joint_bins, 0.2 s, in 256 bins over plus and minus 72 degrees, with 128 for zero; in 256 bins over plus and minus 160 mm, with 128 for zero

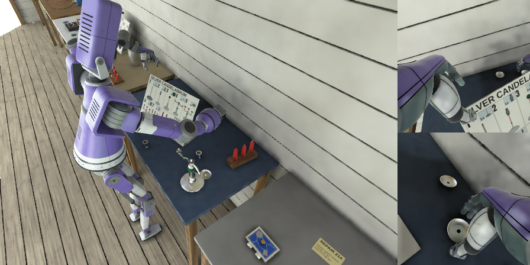R joints 65 21 -57 49 77 -49 -26, 594 -100 24, -10 12 -99, 77 63 0, 66, tips 15 6 125, 24 88 126, 6 87 125, -10 40 66. L joints 85 91 -59 132 83 -63 57, 381 265 332, 4 -34 -94, -100 -9 -1, 37, tips 15 -11 124, 15 -82 125, 6 -44 74, -10 -40 66. Torso joints 525. Base. Camera -122 -975 1035, 40 59 -70, 82 -57 -1

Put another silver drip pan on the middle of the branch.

127 127 128 126 128 129 126 176 128 128 128 128 128 128 128 128 128 128 128 128 128 128 128 128 128 128 128 98 128 128 128 128 128 128 128 128 128 128 128 128 128 128 128 128
